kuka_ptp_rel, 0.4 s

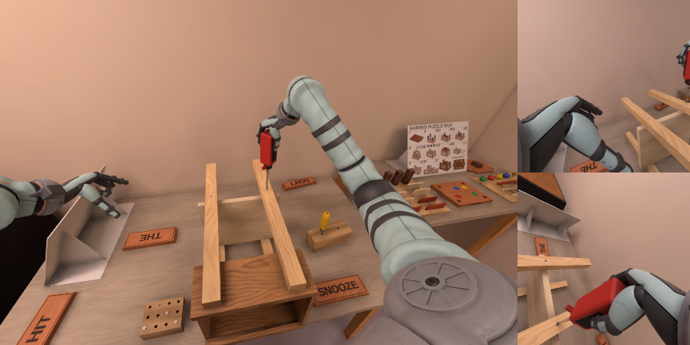R joints 45 53 -1 94 95 -118 49, 531 -362 1216, 2 0 -100, 99 17 2, 35, tips 6 18 104, 19 63 105, 4 67 105. L joints 65 50 -50 96 90 -52 62, 547 49 1189, -6 -61 -79, -95 29 -15, 60, tips 13 10 103, 13 -88 104, 5 -36 62. Torso joints 377. Base. Head -31 35. Camera 76 -44 1524, 68 -42 -59, -52 -85 1

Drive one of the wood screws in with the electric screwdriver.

R: PTP_REL {A1 -0.18, A2 -0.07, A3 -0.01, A4 0.17, A5 -0.15, A6 0.11, A7 0.01}
R: GRIP(20.5)
R: SET_thumb({thumb_x 1.2, thumb_y -0.1, thumb_z -0.5})
